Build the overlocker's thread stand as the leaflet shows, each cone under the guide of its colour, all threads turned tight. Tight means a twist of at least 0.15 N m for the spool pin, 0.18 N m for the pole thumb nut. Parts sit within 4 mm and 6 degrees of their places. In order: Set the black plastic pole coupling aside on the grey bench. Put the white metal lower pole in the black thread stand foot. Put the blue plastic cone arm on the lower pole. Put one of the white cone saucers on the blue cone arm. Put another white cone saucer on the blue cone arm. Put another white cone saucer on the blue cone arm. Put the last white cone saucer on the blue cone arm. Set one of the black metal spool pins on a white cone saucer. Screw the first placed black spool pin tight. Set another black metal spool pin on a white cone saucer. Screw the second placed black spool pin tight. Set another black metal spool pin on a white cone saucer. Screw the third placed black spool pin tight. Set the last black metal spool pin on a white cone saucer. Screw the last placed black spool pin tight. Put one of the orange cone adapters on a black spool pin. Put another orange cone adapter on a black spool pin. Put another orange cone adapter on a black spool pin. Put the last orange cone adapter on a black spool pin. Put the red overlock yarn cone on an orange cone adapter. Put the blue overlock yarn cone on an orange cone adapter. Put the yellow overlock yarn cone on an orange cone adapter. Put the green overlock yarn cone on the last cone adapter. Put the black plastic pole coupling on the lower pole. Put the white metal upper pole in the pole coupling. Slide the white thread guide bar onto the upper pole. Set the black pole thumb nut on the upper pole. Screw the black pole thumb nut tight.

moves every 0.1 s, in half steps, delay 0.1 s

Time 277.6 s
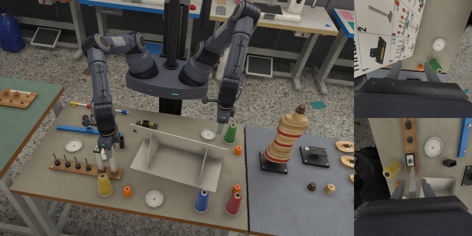C545 R445733431500600501514499599045e426650504 L562718460500600499514501599060e578614523

R499498502498500499460
R499498502500500500460
R501498503500500500463
hold
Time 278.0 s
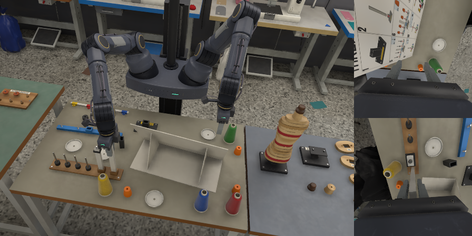C545 R445733431500600500514500599016e425650504 L562718460500600499514501599060e578614523

hold
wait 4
R499488504 L500508511502496501540
R499476504 L499518519501490503540
R499466502 L499536534499482502540
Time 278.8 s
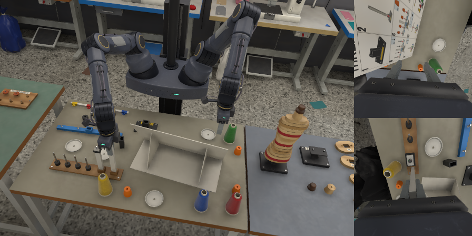C545 R445733431500600500514500599014e425650504 L562719461500600500513500599060e578614523

R501462503 L498550547499476504540
R501454503 L497560555500472506537
R499444502 L498564558500468506500
R499424502 L498566559500468506500
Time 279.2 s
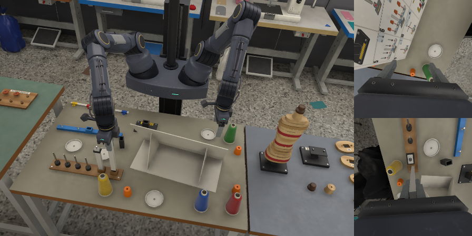C545 R445724432500600500514500599014e426646506 L561729470496600499496500600096e579614523

R502406505 L498566559500468506500
R507398520 L499568560500468506500
R514410540 L498566559499468504500
R525434566 L498566559499468504500
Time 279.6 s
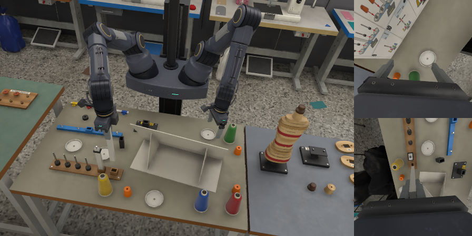C545 R446706433500600500514500599014e427639510 L561744482492600498471500596104e579617519

R534462587 L498564558498468506500
R538480597e479446563 L499562556496470505500
R538490599 L499554549497472503500
R538496599 L499538534499480504500
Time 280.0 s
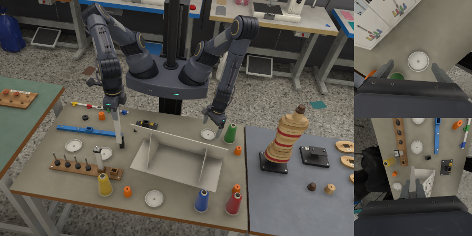C545 R453696450500600499514501599014e424625523 L561759495490599494449500586104e576624508

R539496602 L498524521499488502500
R541494603 L500510511
R538494599
R538496599 L499500502
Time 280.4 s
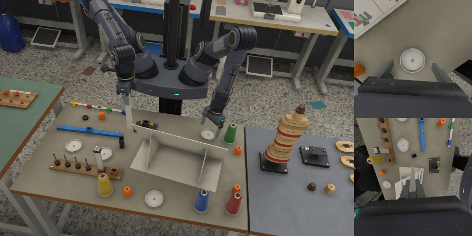C545 R461695472500600499514501599014e422615538 L561765500489599492440500580104e574629502

R538498599 L499500502
R536508597
R536524592
R532550580
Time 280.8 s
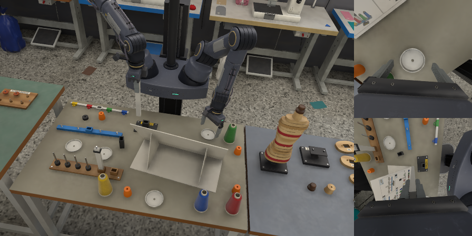C545 R469696494500600499515501599014e423609551 L561765500489599492440500580104e574629502

R525572562
R515586538
R507588520
R501566509
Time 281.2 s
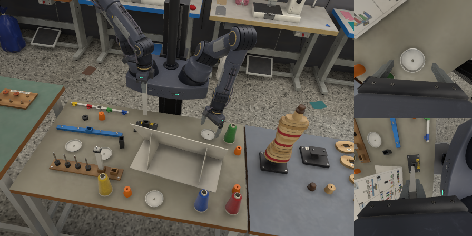C545 R475711507500600500515500599014e425609550 L561765500489599492440500580104e574629502

R499540504
R499518504
hold
hold
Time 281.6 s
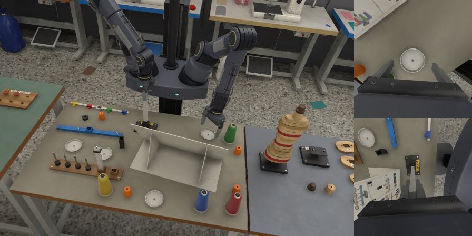C545 R475721508500600500515500599014e426611542 L560765500489599492440500580104e574629502

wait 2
R500498500
L499500502
R500500500
hold
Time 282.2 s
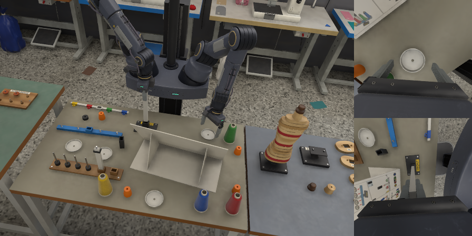C545 R475721508500600500514500599014e426611542 L560765500489599492440500580104e574629502

hold
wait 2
R499502502
R499506502
R499506504
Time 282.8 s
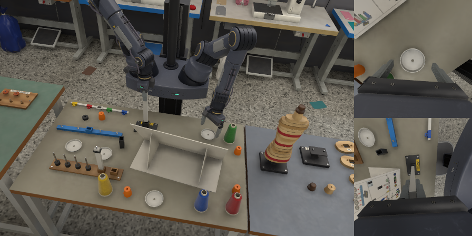C545 R475722508500600500514500599014e426612542 L560766500489599492440500580104e574630502

R499506504
R501508503
R501508503
R499510502
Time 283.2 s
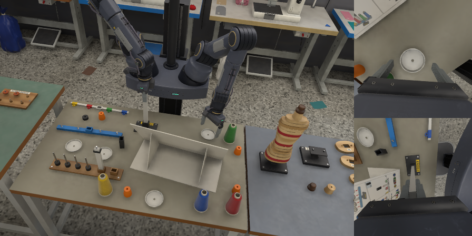C545 R475724508500600500514500599014e427612540 L560766500489599492440500580104e574630502

R499510502
R499510502
R499508502
R499510502
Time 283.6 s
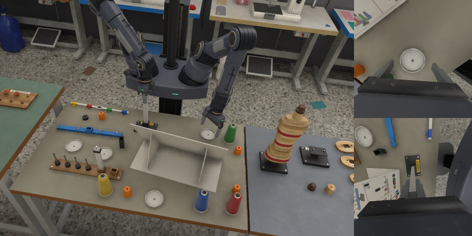C545 R475726508500600500514500599014e427613539 L560766500489599492440500580104e574630502

R499510502
R499510502
R499508502
R501510503
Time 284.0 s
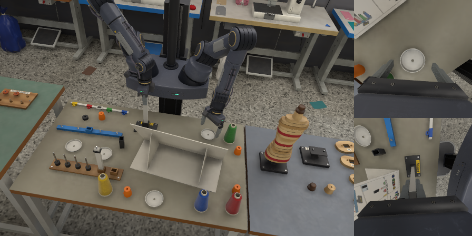C545 R475729508500600500514500599014e428614537 L560766500489599492440500580104e574630502

R501510503
R499510502
R499510502
R499510502
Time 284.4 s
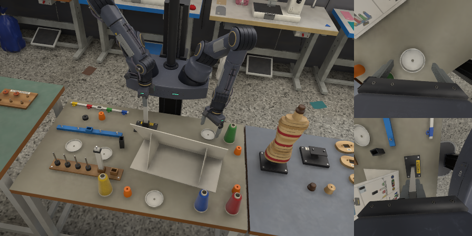C545 R475731508500600500514500599014e429615534 L560766500489599492440500580104e574630502

R499508502e498508488
R499508502e498508488
R499510502e502506490
Re502504494
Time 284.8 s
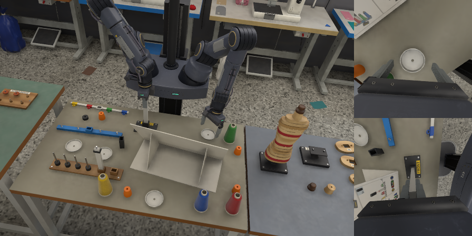C545 R475733508500600500514500599014e429616532 L560766500489599492440500580104e574630502

R499498502
hold
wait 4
R499500502500500500522
hold
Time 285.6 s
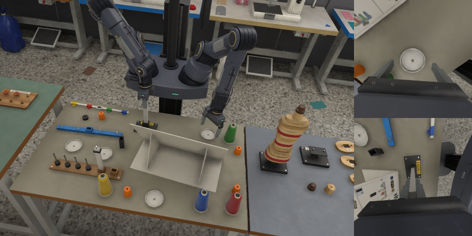C545 R475734508500600500514500599014e429616532 L560766500489599492440500580104e574630502

hold
hold
hold
hold
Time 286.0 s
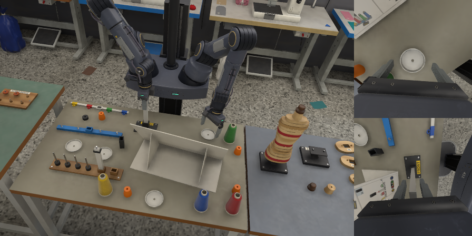C545 R475734508500600500514500599036e429616532 L560766500489599492440500580104e574630502

R499494502
R499484502
R499468502
R501440503
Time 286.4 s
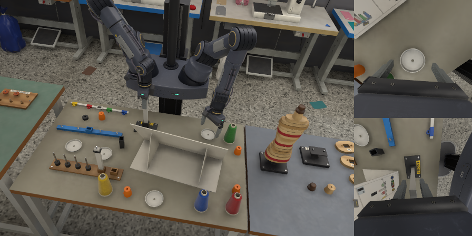C545 R475731508500600500514500599036e429616533 L560766500489599492440500580104e574630502

R495426502500500500514
R474442500499498497500
R450474497500498496500
R429510493499500493500
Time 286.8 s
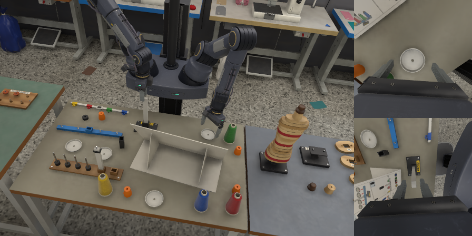C545 R471719507502600499514501599044e424611545 L561766500489599492440500580104e574630502

R418536490499500491500
R413546491499498491500
R411548490497498490500
R413548491497500490500
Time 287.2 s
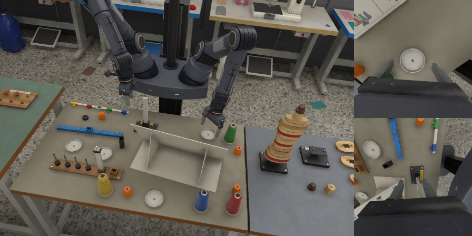C545 R453727505508600499513500599050e417612550 L560766500489599492440500580104e574630502

R413548491499500493500
R416546490499498493500
R415546492499498493500
R415546492499500493500
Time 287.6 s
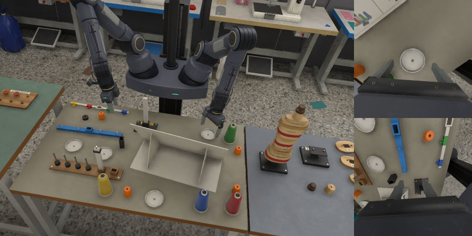C545 R434737502515599498512500599050e407618550 L560766500489599492440500580104e574630502

R413548491497500490500
R416546490497498490500
R415546492499498491500
R418546490499500493500
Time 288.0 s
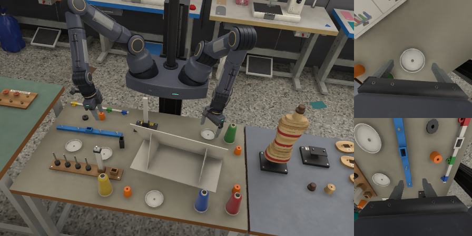C545 R415748500523597497512500599050e395628550 L560765500489599492440500580104e574630502

R418546490499500493500
R419544491499498493500
R428538492499498493500
R448528494498500495500
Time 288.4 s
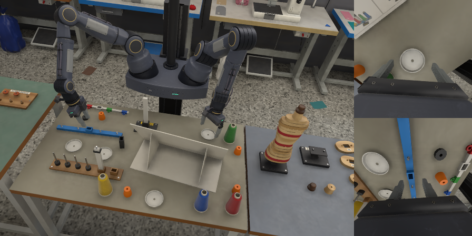C545 R397758498529596497511500599050e384641551 L560765500489599492440500580104e574630502

R471516497
R487506499
R497500501500500500500
hold
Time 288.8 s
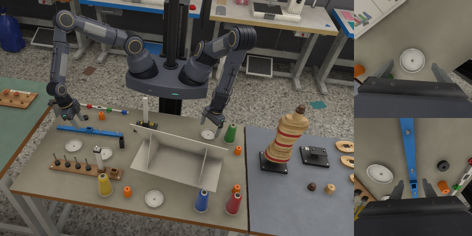C545 R391762497531595496511500599050e380648551 L560765500489599492440500580104e574630502

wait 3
R502498501
hold
R502498501
hold
hold
R502510501
R504524501
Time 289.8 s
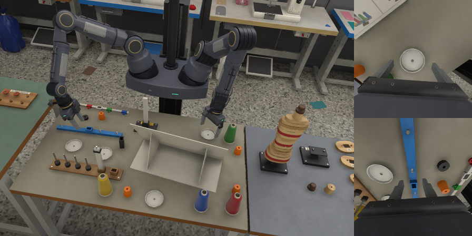C545 R391762497531595497511500599050e380648551 L560765500489599492440500580104e574630502

R504538501
R504544501
R502538501
R501524503
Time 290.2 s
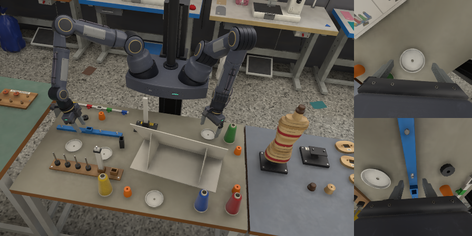C545 R392769497531595497511500599050e378654549 L560765500489599492440500580104e574630502

R501512503
hold
hold
R502498501500500500460
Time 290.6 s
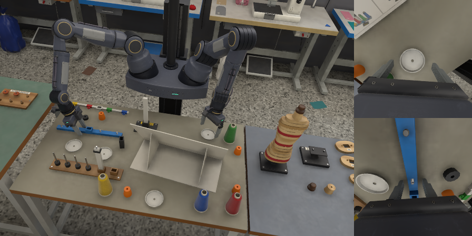C545 R392773497531595497511500599050e378656548 L560765500489599492440500580104e574630502

R502498501500500500460
R502498501500500500460
hold
R499498502499500502460
R499498502499500502468
R501498503500500500500
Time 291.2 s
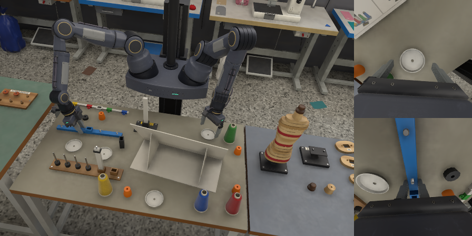C545 R392773497531595497511500599024e378656548 L560765500489599492440500580104e574630502

hold
hold
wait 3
R502482501
R502462501
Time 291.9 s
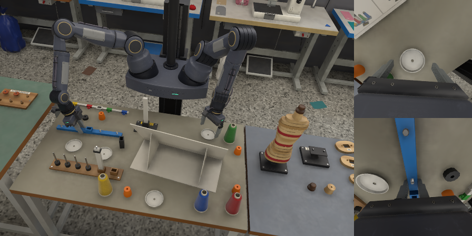C545 R392773497531595497511500599024e378656548 L560765500489599492440500580104e574630502

R502434501
R500410500
R501394503
R504390501e526436538
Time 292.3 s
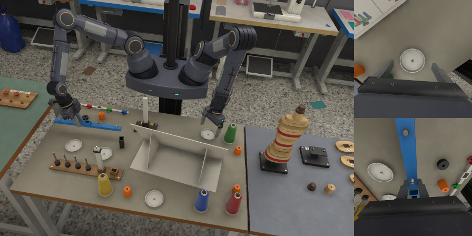C545 R392757496530595496511500599024e381647551 L560765500489599492440500580104e574630502

R514392503
R524394505
R544404509
R562414512
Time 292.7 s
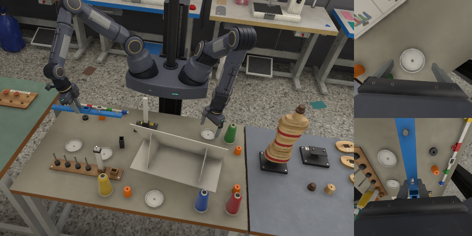C545 R395734497530595496511500599024e388632559 L560765500489599492440500580104e574630502

R580430515
R591446515500502500500
R597460517
R600466519
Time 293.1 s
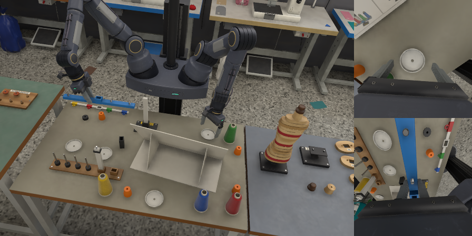C545 R413721500529596496512500599024e399619565 L560765500489599492440500580104e574630502

R605468519499502497500
R605468519
R602470520
R602470520501500498500
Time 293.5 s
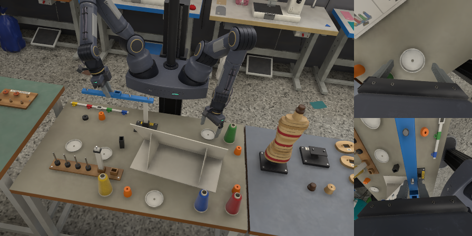C545 R436714504530595495513501599024e409612569 L560765500489599492440500580104e574630502

R600468519
R598474518501502498500
R591500515
R575526513
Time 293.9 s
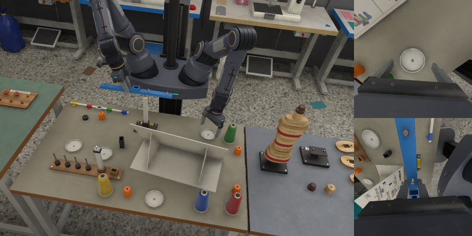C545 R458709508530595496514500599024e415608571 L560765500489599492440500580104e574630502

R544538509
R514532503
R502518501
hold
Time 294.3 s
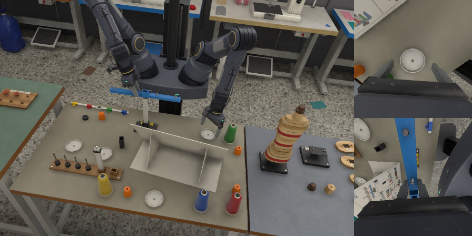C545 R466716509530595496514500599024e412611562 L560766500489599492440500580104e574630502

R499498502
hold
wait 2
R497498501
hold
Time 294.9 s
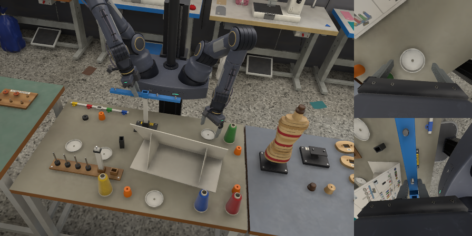C545 R465717509530595496514500599024e412611561 L560766500489599492440500580104e574630502

R499500502498502499500
hold
R499498502500500500500
hold
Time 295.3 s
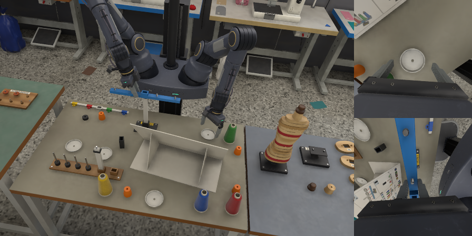C545 R465717509530595495515501599024e412611562 L560766500489599492440500580104e574630502

R501500503
R501504503
R499506502
R499504502
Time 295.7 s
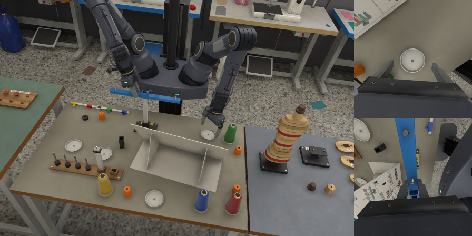C545 R465717509530595495515500599024e412612561 L560766500489599492440500580104e574630502

R499504502
R499508502
R501510503
R501510503
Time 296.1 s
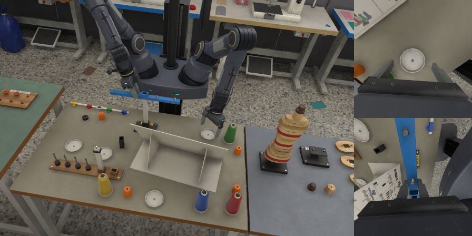C545 R465719509530595495515500599024e411612559 L560766500489599492440500580104e574630502

R499506502
hold
hold
R501510503
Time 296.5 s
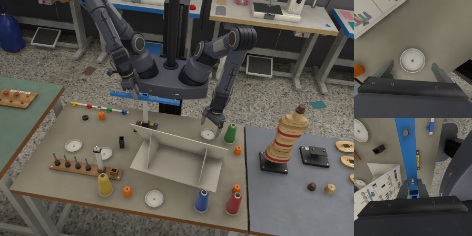C545 R465721509530595495515500599024e411613558 L560766500489599492440500580104e574630502

R501526503
R501544503
R500558500
R500566500e489534435
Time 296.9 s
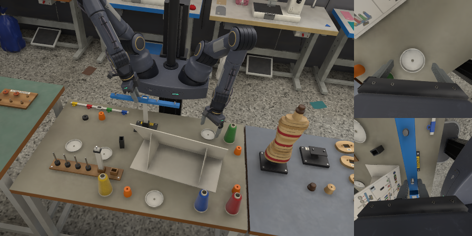C545 R465727509530595496515500599024e409615552 L560765500489599492440500580104e574630502

R501566503e496534434
R501564503
R500564504
R501566503
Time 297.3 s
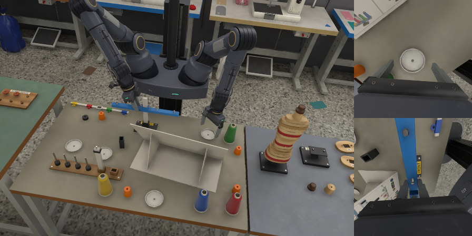C545 R465742509530595496515500599024e409623538 L560765500489599492440500580104e574629502

R499564502
R499556502
R499544502
R499528502
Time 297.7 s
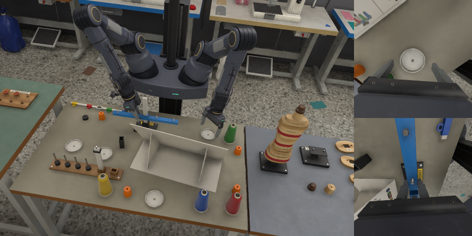C545 R465756509531595496515500599024e417629523 L560766500489599492440500580104e574630502

R499516502
R499506502
hold
hold
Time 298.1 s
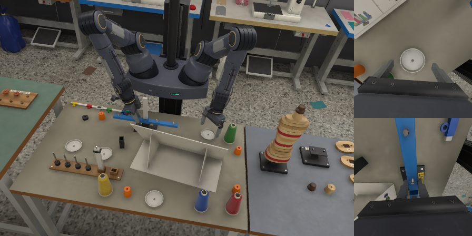C545 R465761509530595495515500599024e422631518 L560766500489599492440500580104e574630502

R499500502500500500524 L499508502
L500516500
L498524499
L498530499
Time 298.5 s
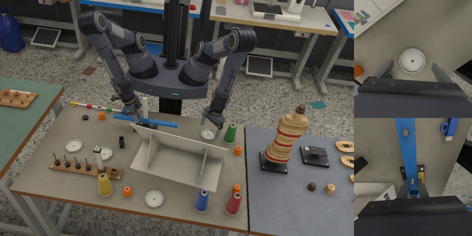C545 R465761509530595496514500599026e421631518 L560767500489599492440500580104e574631500

L499528502
R501496503 L499520502
R501486503 L499508502
R500470500500500500540 L499500502500500500470
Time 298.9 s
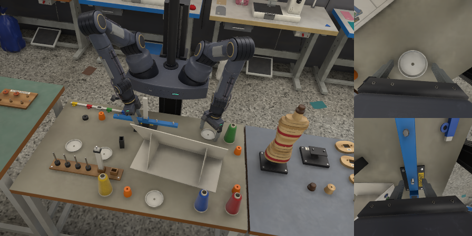C545 R465761509530595496514500599048e421631518 L560773500489599492440500580104e573638495

R492450493499502502540
R481438482499508502540
R464458455500514504540
R446486431502520505540
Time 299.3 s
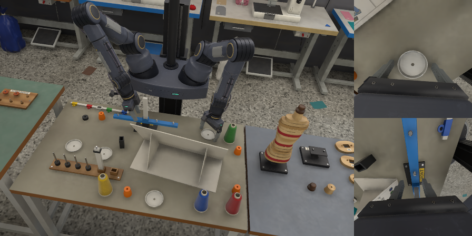C545 R463751507529595494517501599048e412627529 L560773500489599492440500580096e573638495

R438498419503524508540
R436500418503526508532 L500500500
R439500421501524507500
R436500418501524507500 L502500501500500500496
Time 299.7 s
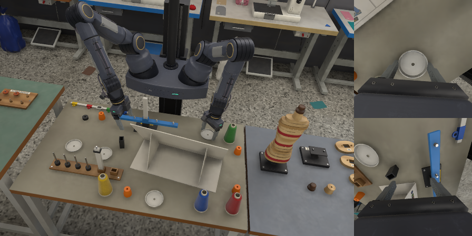C545 R451749490523597492534500594101e406630531 L560773500489599492440500580077e573638495

R436498418503526510500
R437502421503526508500
R442514425503526508500
R443530432505526509500
